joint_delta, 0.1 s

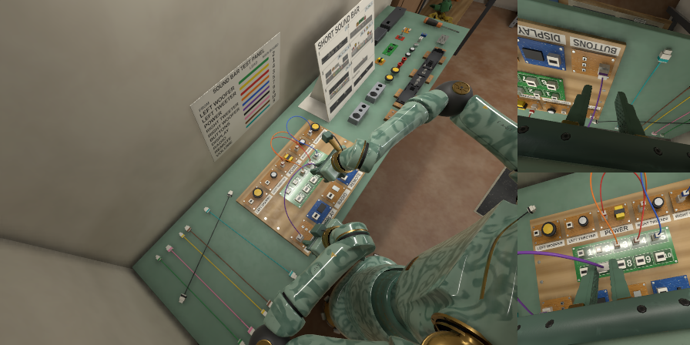R joints 108 13 -99 99 92 -90 108, 556 17 171, 50 8 -86, 17 -99 0, 17. L joints 79 49 -78 142 98 -127 139, 415 188 119, 41 7 -91, -15 99 1, 35. Torso joints 255. Base. Camera 357 392 869, 40 -28 -87, -66 -75 -6

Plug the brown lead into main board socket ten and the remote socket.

R494496497498493503503483 L535522553455573506302499 B500500500
